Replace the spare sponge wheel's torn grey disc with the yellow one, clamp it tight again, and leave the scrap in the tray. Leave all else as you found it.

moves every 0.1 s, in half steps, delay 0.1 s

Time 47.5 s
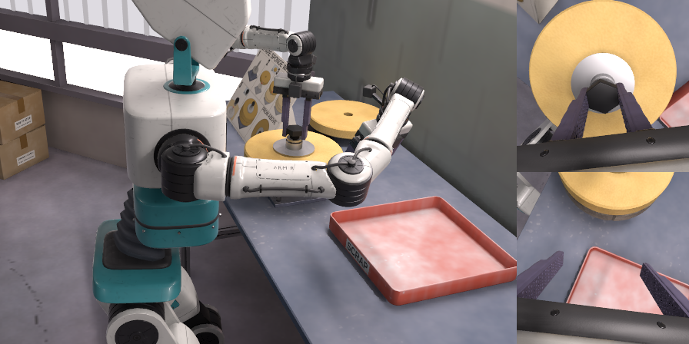C528 R574678599476591535582500557128e552639515 L536681654500600500598500481044e481626704

L499500503500384500500
L499500503500384500500
L499500503500384500500e494488500
L499500503500384500500
L499498503500384500500
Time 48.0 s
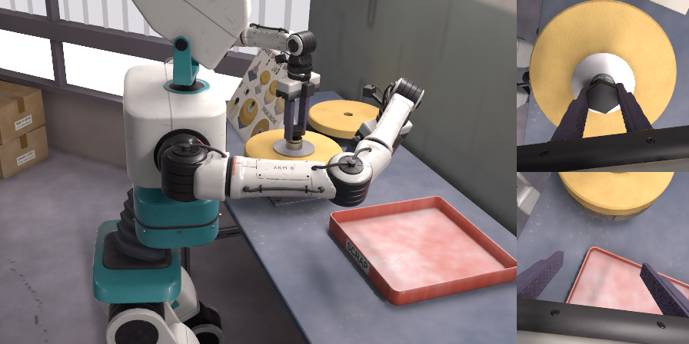C528 R574678599476591535582500557128e552639515 L536681654500600500562500578044e481623704

L499498503500384500500
L499498503499384498500e494492500
L499498503499382498500
L499498503500384500500
L499498503500384500500e496490500
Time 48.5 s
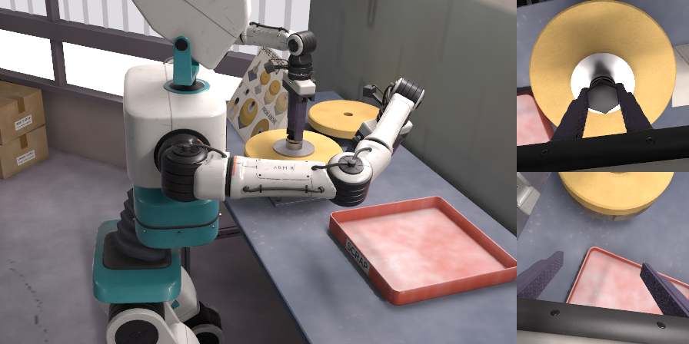C528 R574678599476591535582500557128e552639515 L536681654500600500459500591044e480622704

L499500503500384500500
L499500503500384500500
L499500503500384500500e496492500
L499500503500384500500
L499500503500384500500
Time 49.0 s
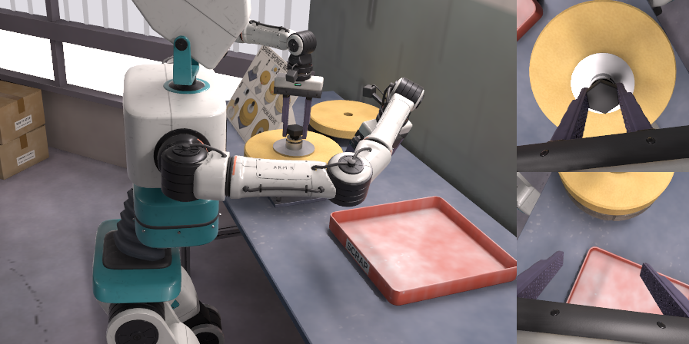C528 R574678599476591535582500557128e552639515 L536681654500600500400500506044e479620703

L499498503500392500518e496492500
L499500503500430500500
L499500503500472500500
hold
hold
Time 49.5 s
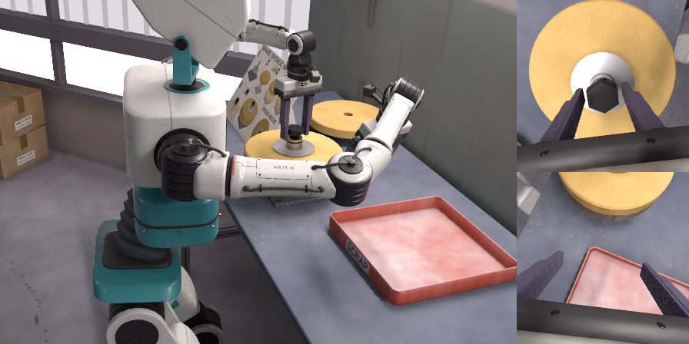C528 R574678600476591535582500557128e552639515 L536681654500600500416500446062e479618703

hold
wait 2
L500500500500548500500
L500500500500596500500
L500500500500612500500e502502499
L500500500500614500500
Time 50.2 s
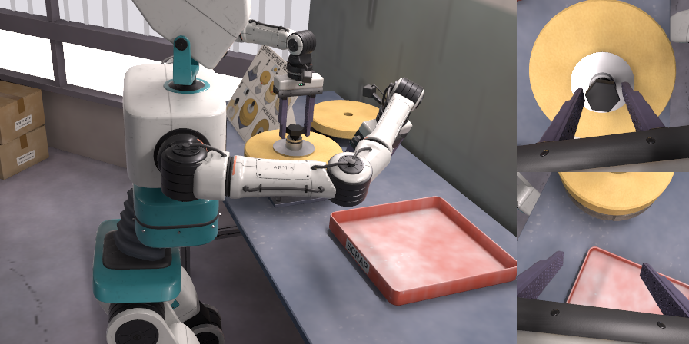C528 R574678599476591535582500557128e552639515 L536681654500600500402500478062e479619703

L500498500500614500500
L500500500500614500500
L500500500500614500500e501506502
L500500500500614500500
L500500500500614500500
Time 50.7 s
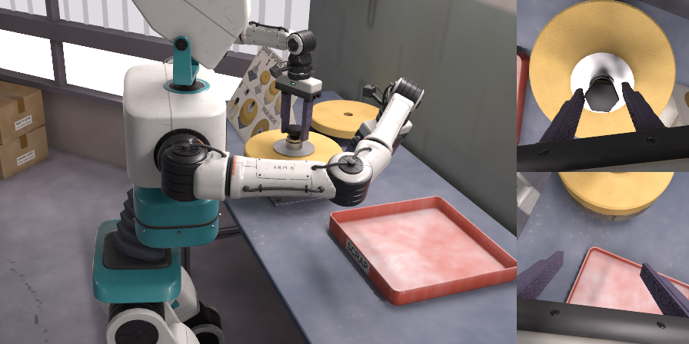C528 R574678600476591535582500557128e552639515 L536681655500600500436500577062e479621704

L500500500500614500500e502502499
L500500500502612499500
L500500500502612499500
L500502500500614500500
L500500500500614500500e500500500
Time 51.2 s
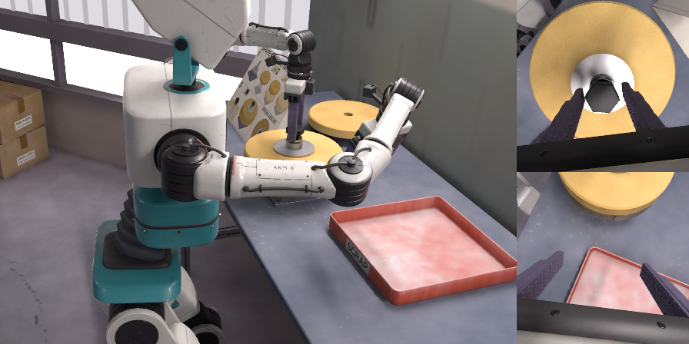C528 R574678599476591535582500557128e552639515 L536681654500600500538500592062e480623704

L500500500500614500500
L499500498500614500500
L500500500500614500500
L500500500500614500500e502502499
L500500500500612500500
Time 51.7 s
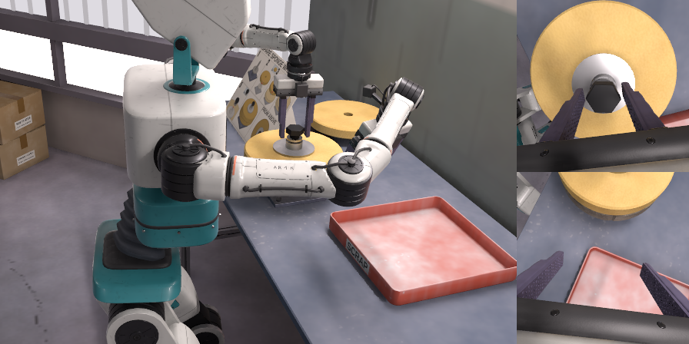C528 R574678600476591535582500557128e552639515 L536681654500600500600500508062e481625704

L500500500499612498500
L500500500499614498500
L500500500502614499500e502500499
L502500499502614499500
L500500500500606500472
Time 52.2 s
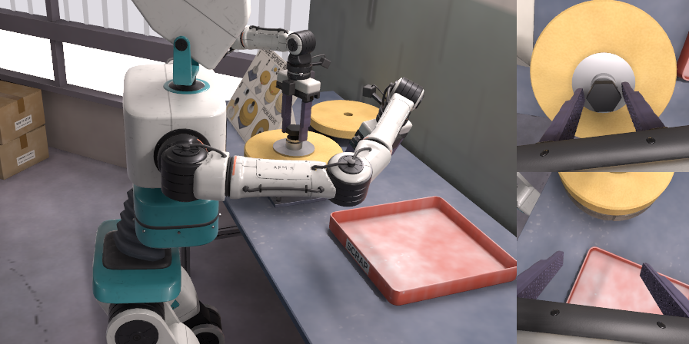C528 R574678600476591535582500557128e552639515 L536681654500600500554500416062e481626704

L501500502500566500500
hold
hold
hold
hold
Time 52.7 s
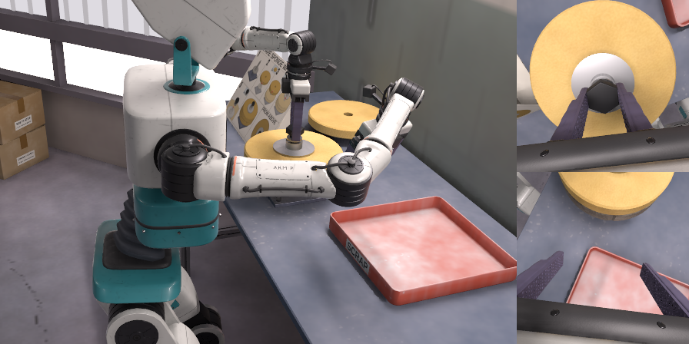C528 R574678599476591535582500557128e552639515 L536681654500600500505500400044e481627704

L499500503500492500500
L499500503500452500500
L499500503500408500500e499492498
L499500503500388500500
L499500503500384500500
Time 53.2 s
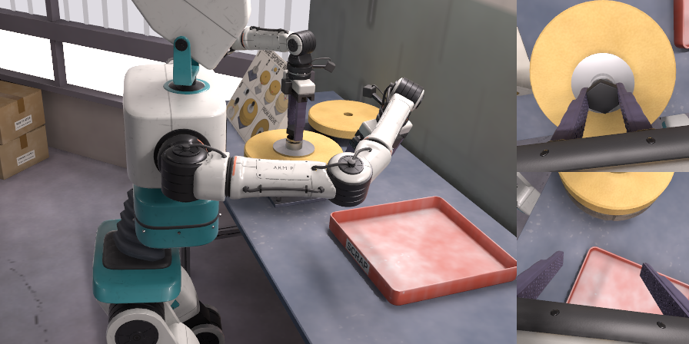C528 R574678599476591535582500557128e552639515 L536681654500600500539500408044e481626704

L499500503500384500500e497490499
L499500503500384500500
L499500503500384500500
L499500503500384500500
L499500503500384500500e496490500
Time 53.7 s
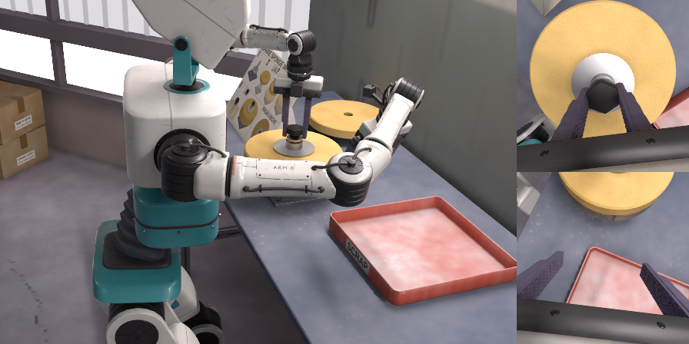C528 R574678599476591535582500557128e552639515 L536681654500600500600500492044e481625704

L499500503500384500500
L499500503500384500500
L499500503500384500500
L499500503500384500500e494488500
L499500503500384500500
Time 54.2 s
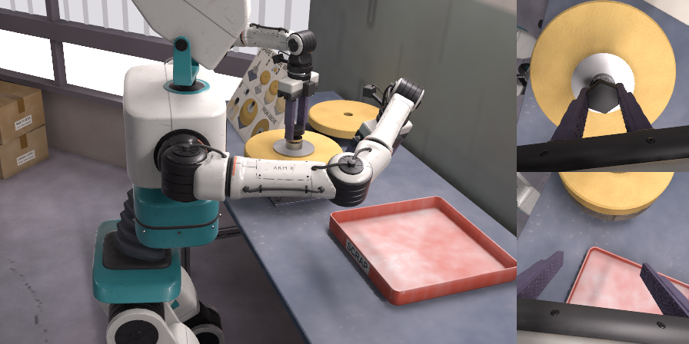C528 R574678599476591535582500557128e552639515 L536681654500600500553500585044e481623704

L499500503499384498500
L499500503499384498500
L499500503500384500500e496490500
L499500503500384500500
L499500503499384498500
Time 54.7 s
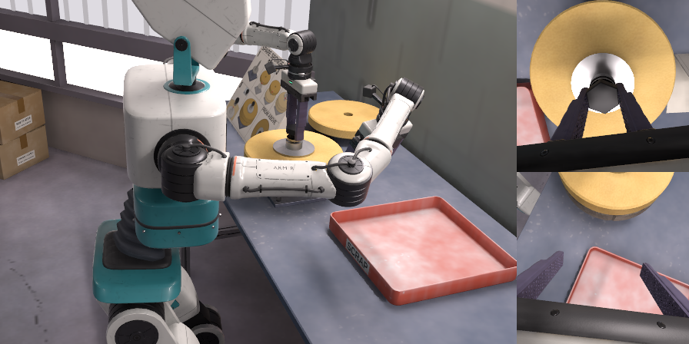C528 R574678599476591535582500557128e552639515 L536681654500600500450500586044e480621703

L499500503499384498500
L499500503500384500500e494490500
L499500503500384500500
L499500503500384500500
L499500503500392500518e494490500
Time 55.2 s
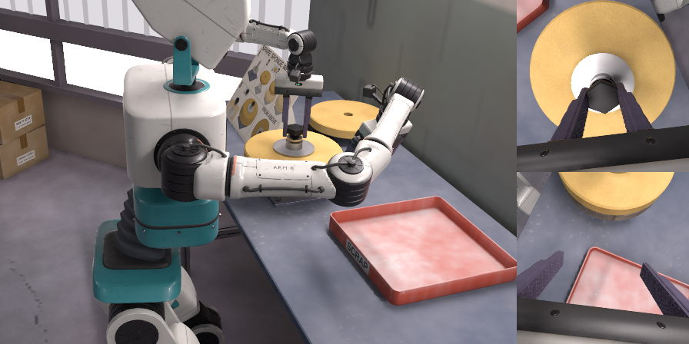C528 R574678599476591535582500557128e552639515 L536681654500600500400500496044e479619703

L499500503500430500500
L499500503500472500500
hold
hold
hold
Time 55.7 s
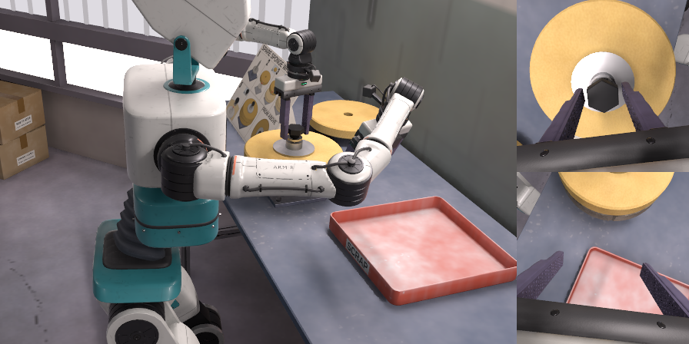C528 R574678600476591535582500557128e552639515 L536681654500600500416500445062e479618703

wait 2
L500500500500548500500
L500500500500596500500
L500500500500612500500
L500500500500614500500e502502499
L500500500500614500500
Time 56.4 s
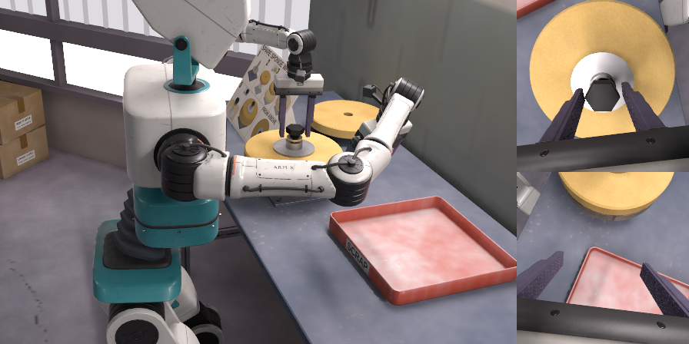C528 R574678600476591535582500557128e552639515 L536681654500600500400500500062e479620703

L500500500500614500500
L500500500500614500500
L500500500500614500500e501506502
L500500500500614500500
L500500500500614500500
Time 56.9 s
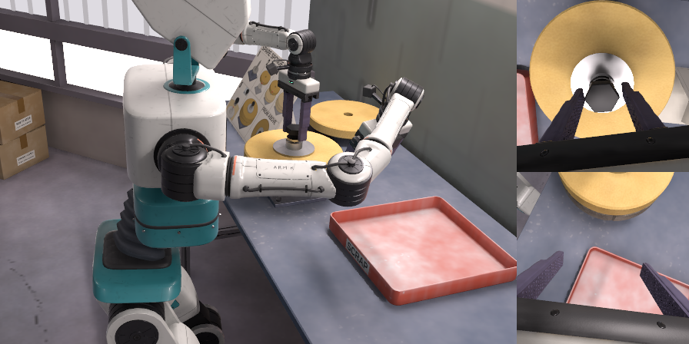C528 R574678600476591535582500557128e552639515 L536681654500600500454500589062e480621704

L500500500500612500500e500500500
L500500500502612499500
L500500500502614499500
L500500500500614500500
L501500502500614500500
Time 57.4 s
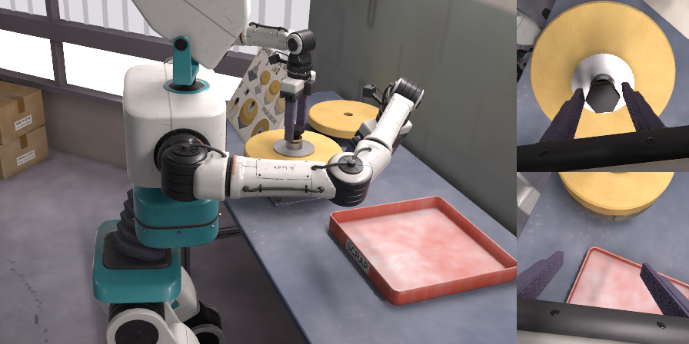C528 R574678599476591535582500557128e552639515 L536681654500600500558500582062e480623704

L500500500500614500500e500500500
L500500500500614500500
L500500500500614500500
L500500500500614500500
L500500500500612500500e502502499
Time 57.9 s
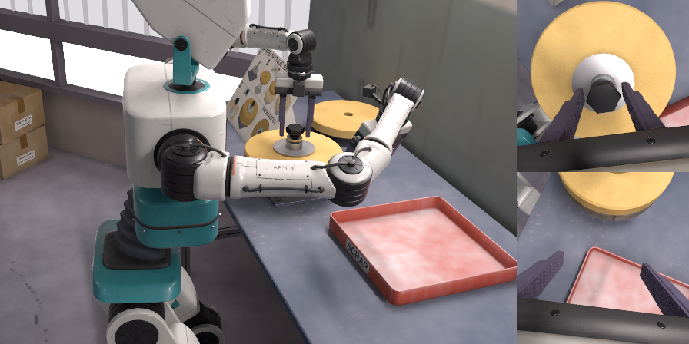C528 R574678599476591535582500557128e552639515 L536681654500600500599500486062e481625704

L500500500500612500500
L500500500499614498500
L500502500499614498500
L500500500500606500472e502500499
L500500500500566500500
